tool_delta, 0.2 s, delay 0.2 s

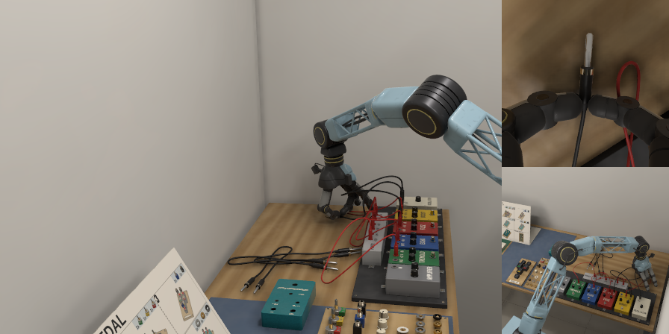R 245 703 1895, 10 99 9, 82 -13 56, 5, tips 0 -15 159, 30 104 172, 0 13 161, -30 105 172. Base. Camera 722, -1 27 96, 100 5 0

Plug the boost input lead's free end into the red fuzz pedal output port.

R500502485500500500495t500507496i500492504m500488494r500491504 B500500500
